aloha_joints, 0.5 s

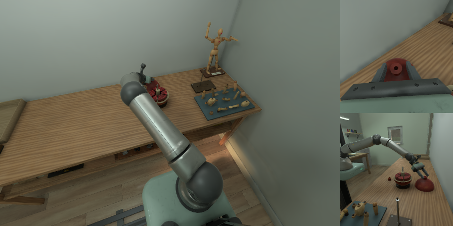R joints -25 68 -31 61 -38 28 91, 840 5 97, 62 -52 -59, -64 -77 0, 53. Torso joints 483. Camera 3 126 736, 57 -20 -79, -33 -94 0
[-0.438, 1.196, -0.537, 1.073, -0.663, 0.480, 1.584, 0.48, 0.483]

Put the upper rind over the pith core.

[-0.432, 1.213, -0.537, 1.058, -0.660, 0.477, 1.587, 0.48, 0.483]
